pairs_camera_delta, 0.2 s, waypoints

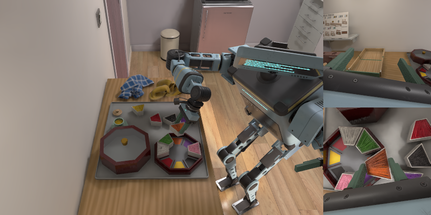R 87 95 1194, -42 75 51, -30 -64 70, 56. L 409 200 649, -97 19 -11, -19 -41 89, 110. Base. Camera 970, 0 -74 -67

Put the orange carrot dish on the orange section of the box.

R: position x=-4 y=+11 z=-11 rotation rx=-0.5 ry=+7.1 rz=+6.3 grip=-6 | L: position x=+0 y=+0 z=+0 rotation rx=+0.0 ry=+0.0 rz=+0.1 | base forward=+0 left=+0 turn_left=+0.0
